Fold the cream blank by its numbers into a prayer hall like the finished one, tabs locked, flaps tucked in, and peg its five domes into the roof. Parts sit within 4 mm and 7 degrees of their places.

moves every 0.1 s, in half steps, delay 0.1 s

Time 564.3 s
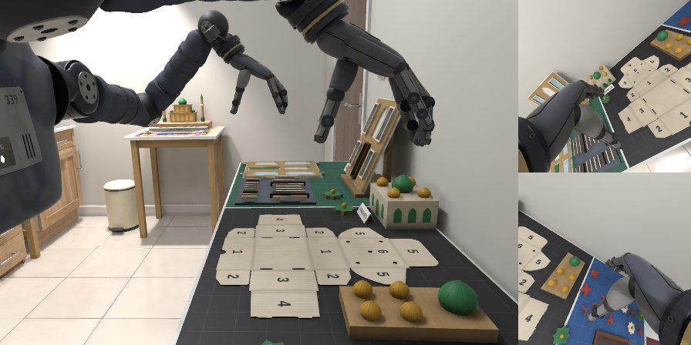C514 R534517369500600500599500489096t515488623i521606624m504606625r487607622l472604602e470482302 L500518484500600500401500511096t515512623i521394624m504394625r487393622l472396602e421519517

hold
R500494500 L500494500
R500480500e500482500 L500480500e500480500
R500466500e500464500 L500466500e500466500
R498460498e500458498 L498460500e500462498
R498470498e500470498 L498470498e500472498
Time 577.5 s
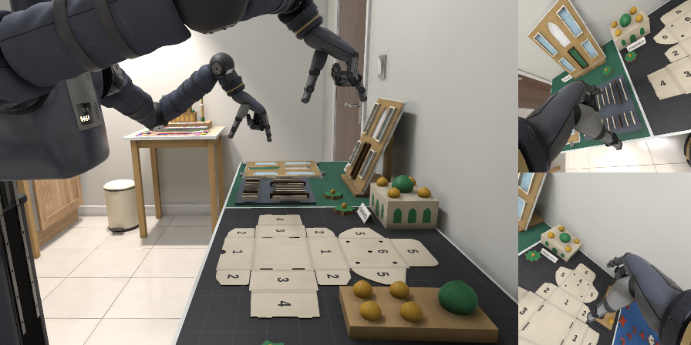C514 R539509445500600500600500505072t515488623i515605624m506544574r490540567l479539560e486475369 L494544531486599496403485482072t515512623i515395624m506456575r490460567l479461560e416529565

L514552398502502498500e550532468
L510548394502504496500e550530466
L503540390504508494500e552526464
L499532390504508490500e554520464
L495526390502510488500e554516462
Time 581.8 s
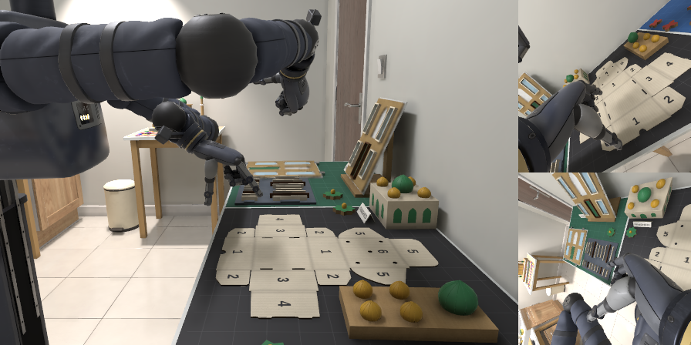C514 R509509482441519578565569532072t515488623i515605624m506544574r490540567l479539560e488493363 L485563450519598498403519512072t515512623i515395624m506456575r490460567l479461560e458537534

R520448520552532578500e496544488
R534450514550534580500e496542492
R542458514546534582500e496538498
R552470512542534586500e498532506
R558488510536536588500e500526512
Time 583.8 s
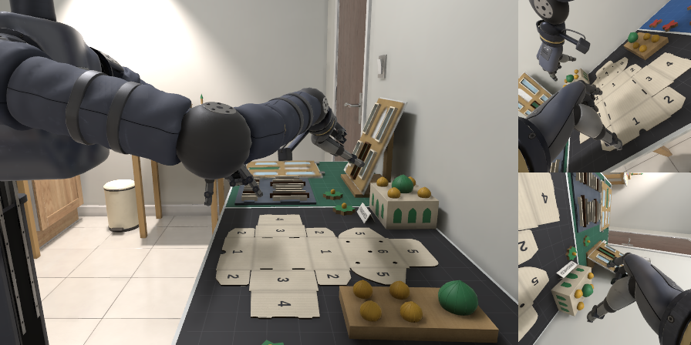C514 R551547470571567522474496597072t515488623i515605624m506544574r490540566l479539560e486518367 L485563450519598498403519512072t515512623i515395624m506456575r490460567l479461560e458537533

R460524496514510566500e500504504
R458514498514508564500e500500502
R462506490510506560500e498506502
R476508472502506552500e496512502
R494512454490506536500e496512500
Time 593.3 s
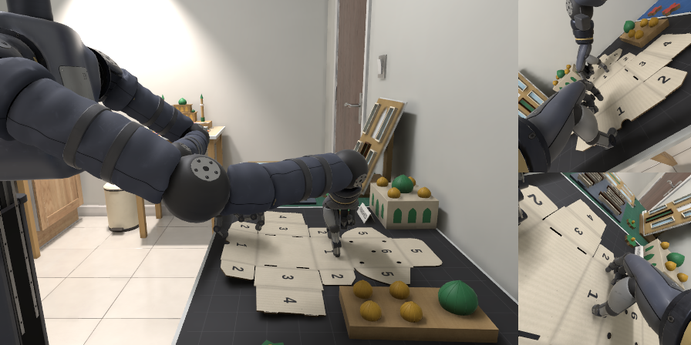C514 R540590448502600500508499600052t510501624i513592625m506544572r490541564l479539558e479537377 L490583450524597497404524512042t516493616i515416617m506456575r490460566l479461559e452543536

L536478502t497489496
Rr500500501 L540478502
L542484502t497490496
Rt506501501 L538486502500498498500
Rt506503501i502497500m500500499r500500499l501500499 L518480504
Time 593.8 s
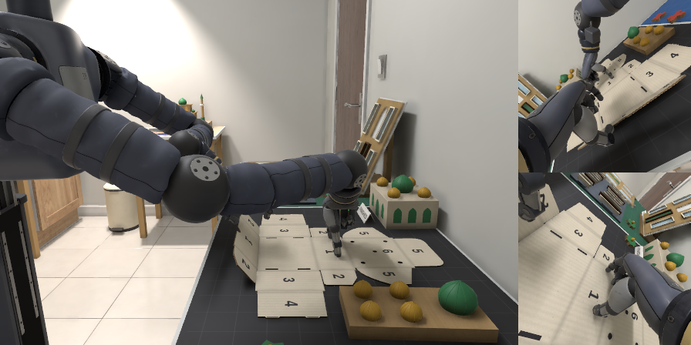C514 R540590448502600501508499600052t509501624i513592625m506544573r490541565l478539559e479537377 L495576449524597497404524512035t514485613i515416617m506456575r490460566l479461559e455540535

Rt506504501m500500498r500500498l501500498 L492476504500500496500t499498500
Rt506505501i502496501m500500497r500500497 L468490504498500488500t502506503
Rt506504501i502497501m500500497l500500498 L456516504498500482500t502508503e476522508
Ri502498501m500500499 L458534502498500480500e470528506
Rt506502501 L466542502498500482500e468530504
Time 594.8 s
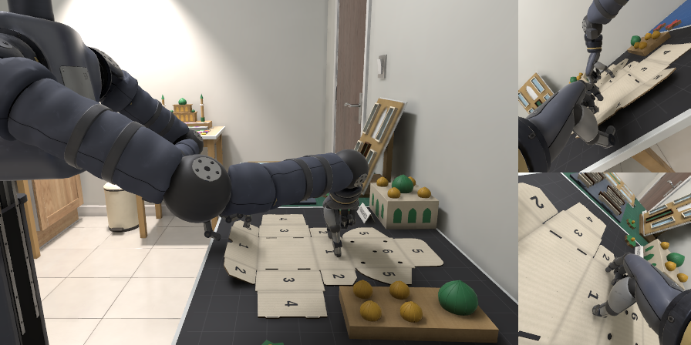C514 R540590448502600500507499600052t509500624i513592625m506544571r490541563l479539557e479537377 L484584450544590495411544511039t515490615i515416617m506456575r490460566l479461559e446548537

Rr500500501
Rm500500501l501500501 L510504500500500500500
Rr500500501 L536516498500500498500
L560518496498500496500
L564490496e524480498
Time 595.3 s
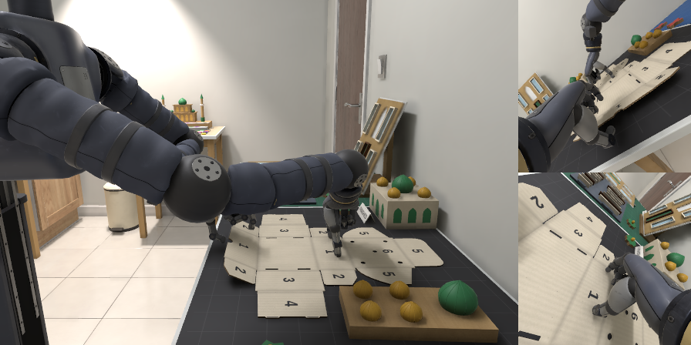C514 R540590448502600500507500600052t509500624i513592625m506544572r490540564l479539558e479537377 L489586450545589495411545511039t515490615i515416617m506456575r490460566l479461559e447548536

L560458498500500502500
Rm500500501 L564448498502500510500
L572460498502500518500t500500501
L582484498504500526500e542460488
L586508498504500530500e542462482
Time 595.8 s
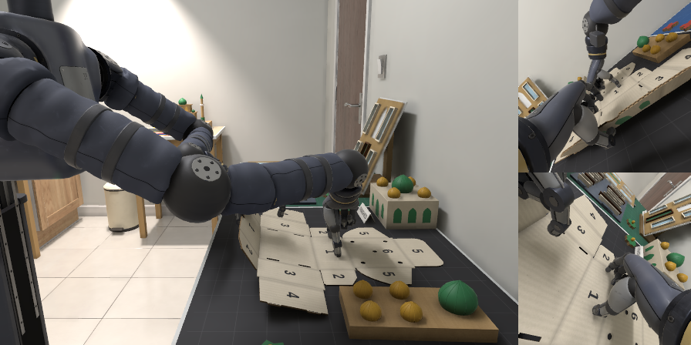C514 R540590448502600500507500600052t509500624i513592625m506544573r490540564l479539558e479537377 L504577449537593496408537511042t515492616i515416617m506456575r490460566l479461559e454540536

L584532498504500534500e538472476
L580554500504498534500t499494499e530484470
L568574502504498526500t498490498e518500470
Rt508504501i502496501 L552576504502498518500t497487498
Rt509508502i503493502m500500498r500500499l500500499 L532552504t497485497
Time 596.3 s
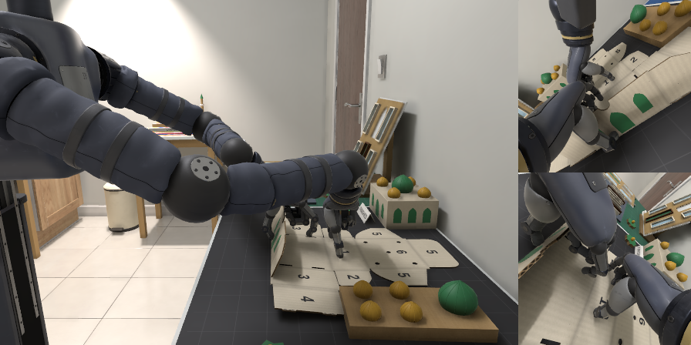C514 R541590448502600500507499600058t505497623i512595624m506544573r490540564l479539558e479537377 L519588449509600499401509512049t516499617i515416617m506456575r490460566l479461559e463534529

Rt510514502i504488501m500500497r500500497l500500498 Lt498484496r500500501
Ri504488501m500500497 L520520504502498496500t498482496
Ri504487501m500500497r500500497l500500498 Lt498481495r500501501
Rm500500497r500500497l500500498 Lt498480495
R496534494500498506500t509510502i504491502m500500497l500501498 Lr500502501
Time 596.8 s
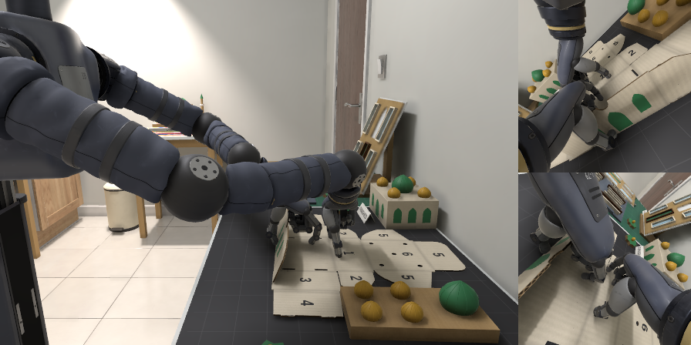C514 R540590448503600500508500600054t506499623i512593624m506544569r491540561l479539556e479537377 L520590449505600499401505512044t514495616i515416617m506456575r490458566l479460559e464535527

Rt509509501i503493501r499501499 Lt499484495
R494534496t509507501m501500500
Ri504494501m500500502r500501501l500500501 Lt499484495r500503501
Rt509505501r500500502l500500502 Ll501501502
Ri504495501m500500503r500500503l501499502 Lr500503502
Rl501499502 L516508502498498494500
Rm500500502r500499502 L504478502498498486500l501501503
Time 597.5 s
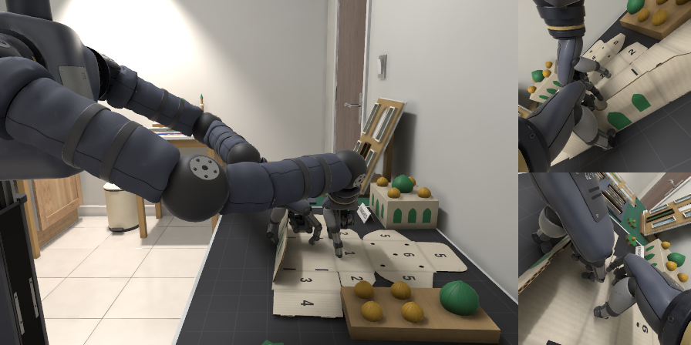C514 R540590448503600499507500600054t506499623i512594624m506544569r490541562l478540556e479537377 L519590449505600500401505513043t514494615i515416617m506456575r490459565l478461558e464535527

Ri503495501m500500502l500500501 L486448504496498476500t500484495r501503503
Rt508504501r500500501l500500501 L466442502494502468500l501500502e480498534
Rr500500501 L450460506494508466500
L442482518494514470500t500495499r500501501
L442498534494518478500t500500501r500499500l500500499
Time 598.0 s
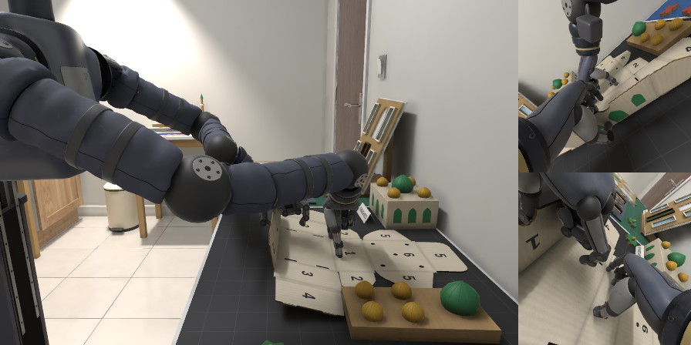C514 R541590448502600499507501600054t507499623i513594624m507544572r490540564l479539558e479536377 L513579449525597496404525515029t514480611i515416617m506456575r491462568l479462561e460535534

Rm500500501 L450512552496522486500t501507503
L460520564498522492500t501510504r500499499e432470582
Rr500500501l500500501 L470524570498520498500t501509503
L478524564498516500500t500506501r500499499
L488518540
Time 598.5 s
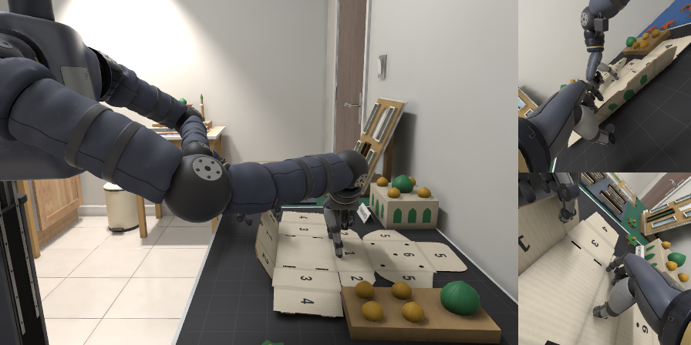C514 R540590448502600499507501600054t507499623i513593624m507544573r490540564l479539558e479536377 L500581462536593488413538531037t515488615i515416617m506456575r491461568l479461560e443531553

L498508514
Lr499499499
hold
hold
hold
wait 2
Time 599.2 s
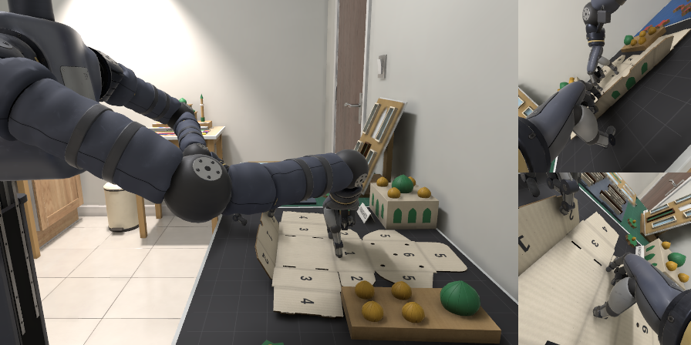C514 R540590448502600499507501600054t507499623i513593624m507544573r490540565l478539559e479536377 L498583467535593486414538534040t515491615i515416617m506456575r490460566l479461560e437528558

R492518496
R492502496
R494486496 L502502500
R496474498
R498476500t501498500i501503500m500500501r500500501l501500501 L498500500502502500500
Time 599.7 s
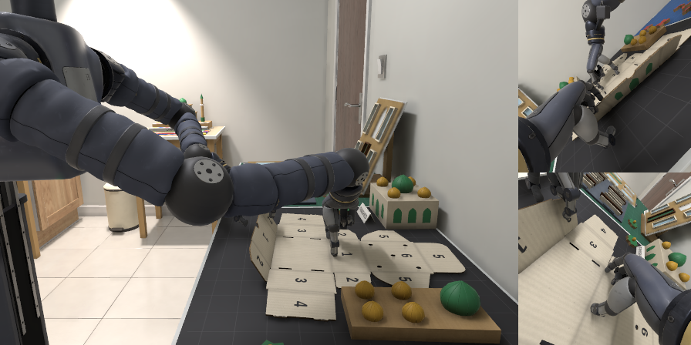C514 R540589447500600499507501600049t514502624i515589625m507544573r490540565l478539559e479537376 L499583467535593486414537534040t515491615i515416617m506456575r490460566l479461560e437529558

Ri500504500 L498500500
R496500498500502500500 L500502500500500500500
hold
hold
hold
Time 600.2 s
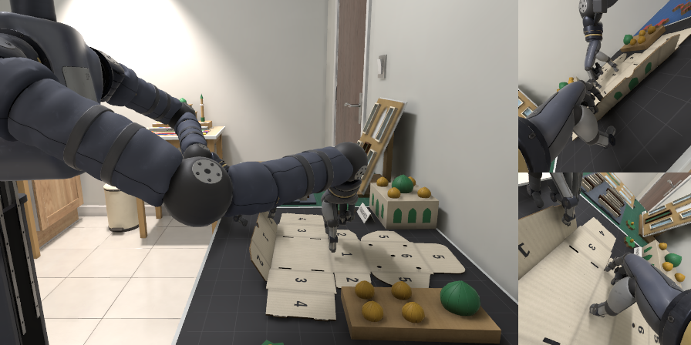C514 R539586447500600500508500600053t515500624i515593625m507544574r490540566l479539560e479536374 L499583467535593486414537534040t515491615i515416617m506456575r490460566l479461560e437528558

R500500500 L500500500
R500500500t500498501i502503501m499500507
Rt500494500i505507500m498505525
Rt500490500i506508500m499529545
Rt500490499i504508499m502552541
Ri502503500m502556525
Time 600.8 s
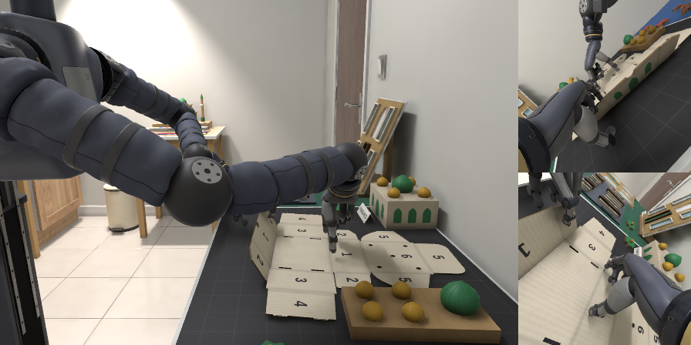C514 R539586447500600500508500600066t515494624i522603625m505547601r490540566l479539560e479536374 L499583467535593486414537534040t515491615i515416617m506456575r490460566l479461560e437528558

Rm500533505
Rm500516500
hold
hold
hold
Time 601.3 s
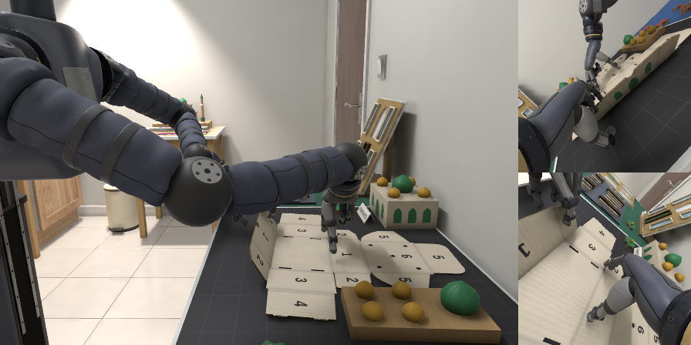C514 R539586447500600500508500600096t515488623i523604625m507605625r490540566l479539560e479536374 L499583467535593486414537534040t515491615i515416617m506456575r490460566l479461560e437528558

hold
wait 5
R514502494500504500500t500510502i500495501m500495500 L494474500
R528504488500506500500i500495501m500489500 L486454500
R534504486500508500500t500509501i500497500 L482464496500498500500
R532504488500508500500i501502499m500496500 L478486490500494498500
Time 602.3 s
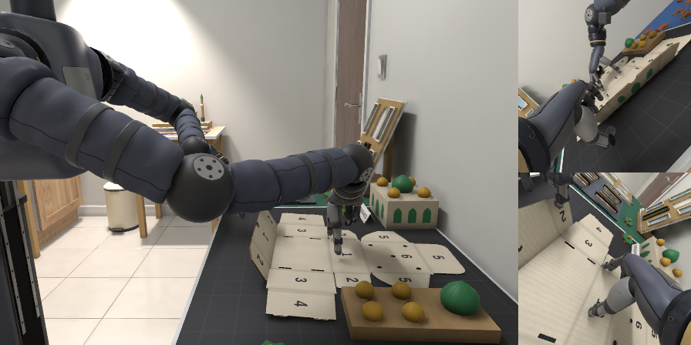C514 R542587446500600500510500599088t515495624i523597627m507600626r490540566l479539560e479535375 L497578467535593486414537534040t515491615i515416617m506456575r490460566l479461560e437526559

R528504488500506500500i501504498m500498500 L478498486500492498500
R526504490500504498500 L480500486500494498500
R522502490500504498500t500504500i500507498m500498500 L482500486498494498500
R518504494t500512501i500503499m500495500r500500498l500500498 L482498486498492496500
R510508496t500499500i500504498m499500500r499500500l499500500 L484498486500492496500
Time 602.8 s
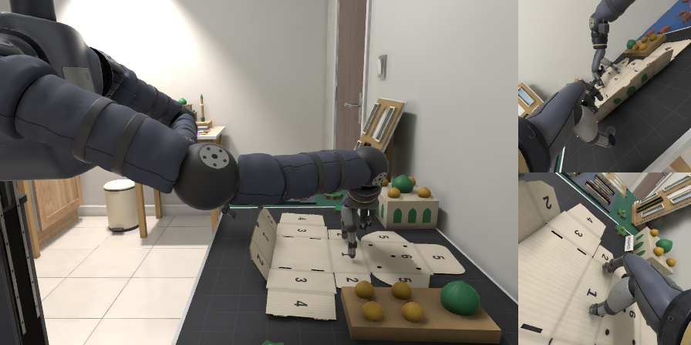C514 R550588443500600500516500599079t515501624i523597627m507594626r490540566l479539560e481532379 L492576464537592488413539528040t515491615i515416617m506456575r490460566l479461560e437530557

R504512500m500502500r500500501l500500501 L486500486500494498500
R500514500r500500501l500500501 L488500486500494498500e512516484
R500512500m500501500 L490498486500492498500
R498512498 L492498486498492498500
R498510500i500505498 L494500486498494498500
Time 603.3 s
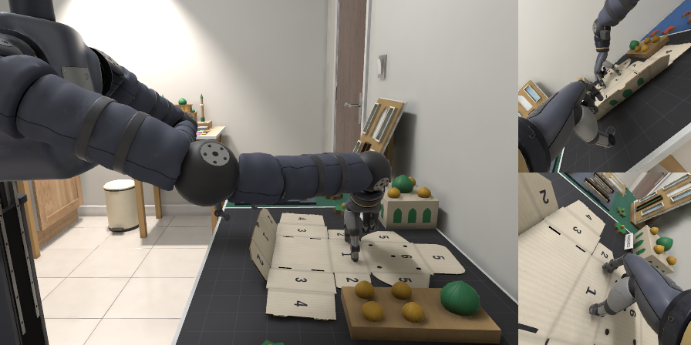C514 R551590443501600501516499599080t515499624i523595627m506594625r490540566l478539560e481532381 L488576460540591490412542522040t515491615i515416617m506456575r490460566l479461560e440536552

R490510506498498502500t500509501m500497500r500500499l500500499 L496502486500494498500
R480510512498494502500t500517501i500501500m500493500r500500497l501500497 L498502486500492498500
R470510520498490502500t501522500i500498500m500491499 L500500486500492498500
R462510524498490502500t502518500m500494500r500500497l501501497 L500500486500494498500
R460512528500490502500t503509500m500499500r500500497l501500497 L502504486500494498500
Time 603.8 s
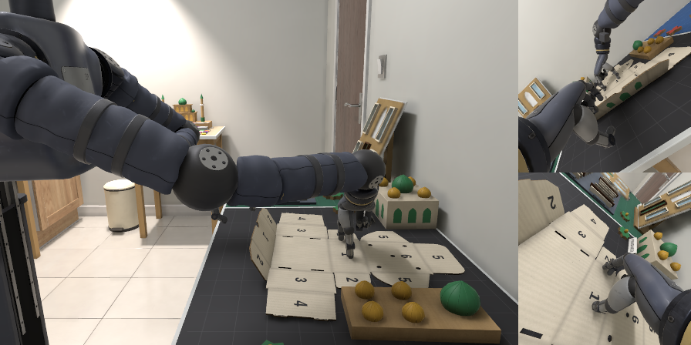C514 R547590445501600500511500599065t512510625i523594628m506586624r490540563l479539557e481533381 L488576456543590492412544516040t515491615i515416617m506456575r490460566l479461560e442542546

R464512524500490502500t503499501i501498499m500504501l500500498 L504508486500494498500
R470512518500490502500t503494501m500505501r500500497l500500498 L506510486500494498500
R476514512t503493500i501501498m500505500l500500498 L508510486500492498500
R484518506500496502500t503493500i501503499m500504500r500501498l500501498 L510512486500492500500
R492522502t503494499i501505499r500502500l500501500 L510512486500494500500
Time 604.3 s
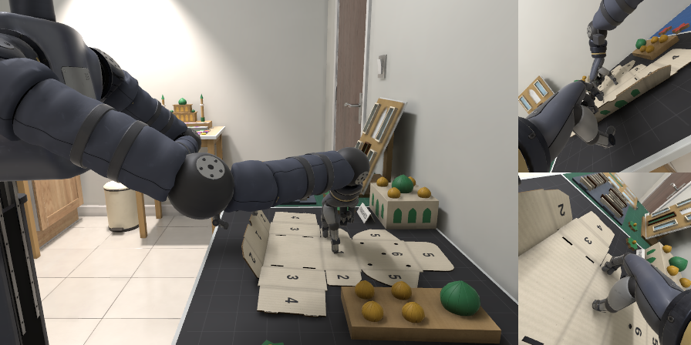C514 R540590451501600500504500600066t512508625i523589626m506590625r490540559l479540554e479536380 L489578453545589495411545511040t515491615i515416617m506456575r490460566l479461560e444547540

R494526500500500502500m500503500r500501501l500500501 L508508492
R494530498t503494500r500500503l500500502
Ri501507500l500499503
Rr500500503
hold
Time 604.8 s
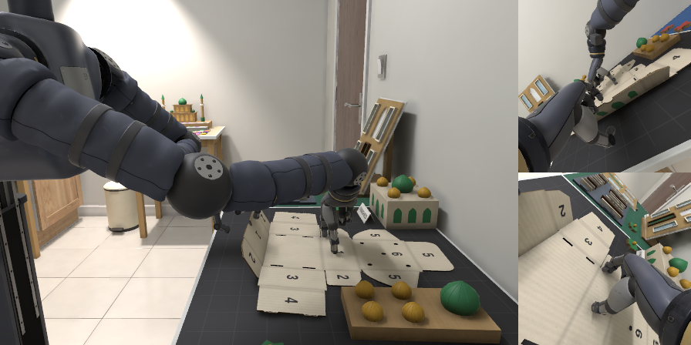C514 R540590451501600501504499600071t513504625i522587626m506593625r490541562l478540556e479536380 L490579451545589496411545509040t515491615i515416617m506456575r490460566l479461560e445549537

Rt502497500m500501500r500500502l501500501
Rl501500501
R496520496
R496508496l500500501
R496496498r500499501
R496486502
R498484500t500502500i501500500m500499500
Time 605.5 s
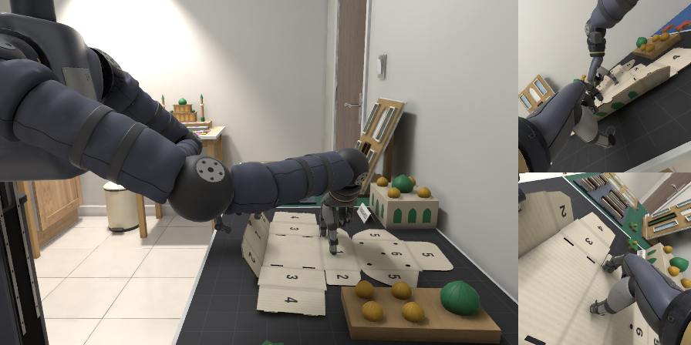C514 R539589451500600500504500600078t515501625i523594626m506594625r490540564l479539558e479537379 L490579451545589496411545509040t515491615i515416617m506456575r490460566l479461560e445549537

R502492498t500498499i500500499m500501500r500500501l500500501
R518500492500508500500
R520502494l500500501
R512500496
hold
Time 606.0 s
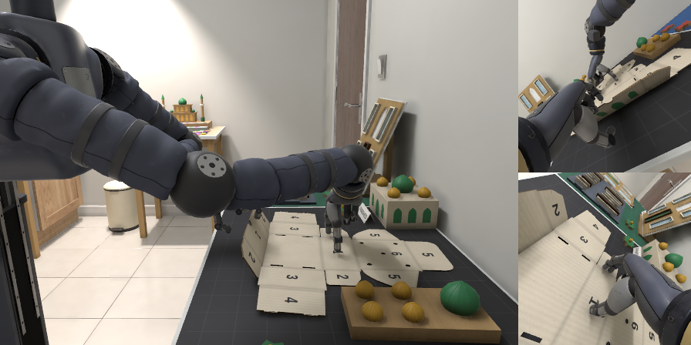C514 R542588450500600500507500600080t515499624i523594625m506595625r490540566l479539559e480535380 L490579451545589496411545509040t515491615i515416617m506456575r490460566l479461560e445549537

hold
R522502490500508500500
R544506484500516500500
R534516488500512500500
R512528498
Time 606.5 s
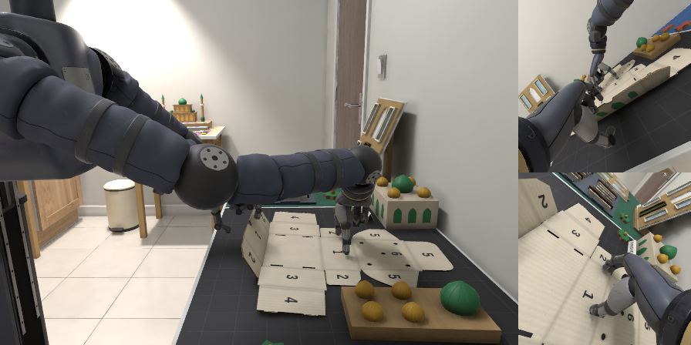C514 R548588447500600500514500599080t515499624i523595625m506595625r490540566l478539559e481533382 L490579451545589496411545509040t515491615i515416617m506456575r490460566l479461560e445549537

R500536500
R498542496m500501501
R498544494t501501501m500503501
Rt501502501
R498544492t501503501m500505502
